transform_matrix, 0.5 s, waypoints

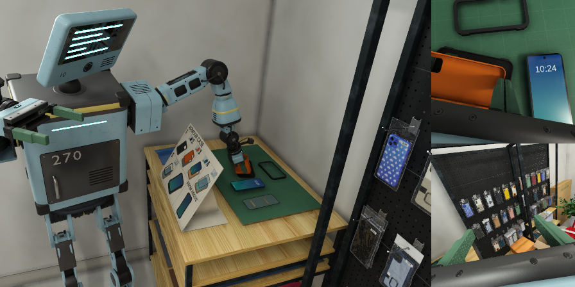R 451 -103 567, 74 67 -7, 67 -74 -3, 110. L 130 722 46, 15 43 -89, 86 -50 -9, 1. Base. Camera 1180 -206 884, -73 52 -45, 55 83 6
right matrix: 0.073 0.669 0.740 0.451 0.022 -0.742 0.670 -0.103 0.997 -0.032 -0.069 0.567; gripper: 0.110
left matrix: 0.489 0.859 0.153 0.130 0.750 -0.503 0.428 0.722 0.445 -0.094 -0.891 0.046; gripper: 0.001
base: 0.000 0.000 0.000

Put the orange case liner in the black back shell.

right matrix: 0.073 0.669 0.740 0.451 0.022 -0.742 0.670 -0.103 0.997 -0.032 -0.068 0.567
left matrix: 0.493 0.857 0.152 0.144 0.750 -0.507 0.425 0.731 0.441 -0.095 -0.893 0.041; gripper: 0.000
